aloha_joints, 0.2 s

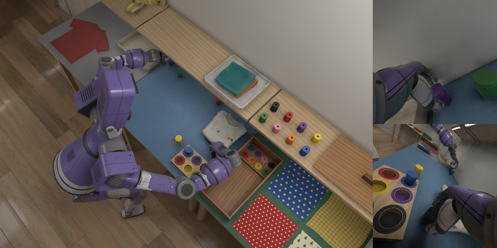R joints 89 26 -49 53 94 -84 -83, 586 -132 780, -1 9 -100, -13 99 9, 52, tips 15 13 125, 23 80 125, 6 80 125, -10 40 66. L joints 57 69 -35 72 34 -35 52, 564 602 780, 22 14 -97, -81 -53 -26, 52, tips 15 -13 125, 24 -80 126, 6 -80 126, -10 -40 66. Torso joints 360. Base. Camera 200 -678 2353, 17 44 -88, 94 -34 1
[0.990, 1.198, -0.615, 1.251, 0.593, -0.605, 0.911, 0.54, 0.015, -0.013, 0.125, 0.024, -0.080, 0.126, 0.006, -0.080, 0.126, -0.010, -0.040, 0.066, 1.548, 0.454, -0.864, 0.925, 1.645, -1.466, -1.452, 0.54, 0.015, 0.013, 0.125, 0.023, 0.080, 0.125, 0.006, 0.080, 0.125, -0.010, 0.040, 0.066, 0.360, 0.000, 0.000, 0.000]

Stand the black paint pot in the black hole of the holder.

[0.984, 1.184, -0.614, 1.235, 0.578, -0.593, 0.916, 0.54, 0.015, -0.012, 0.125, 0.024, -0.080, 0.126, 0.006, -0.080, 0.126, -0.010, -0.040, 0.066, 1.541, 0.447, -0.864, 0.908, 1.640, -1.458, -1.467, 0.54, 0.015, 0.013, 0.125, 0.024, 0.081, 0.126, 0.006, 0.081, 0.125, -0.010, 0.040, 0.065, 0.360, 0.000, 0.000, 0.000]
